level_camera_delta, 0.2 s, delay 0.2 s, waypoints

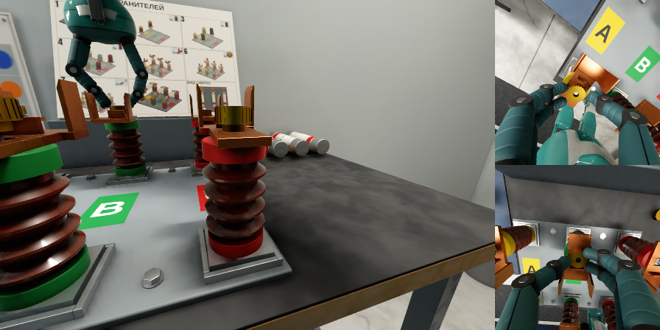R -226 -11 354, 0 100 1, 90 0 44, 18, tips 0 -18 145, 12 16 146, -12 18 147. L -287 -10 73, 1 100 0, 66 0 75, 30, tips 0 24 145, 12 -23 147, -12 -23 147. Base. Camera 142, 0 29 96, 100 0 0

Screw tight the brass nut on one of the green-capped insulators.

R500495500500394499509t500496500i500504500m500504500 L500500500500500500499t500501500i500500500m500499500 B500499500
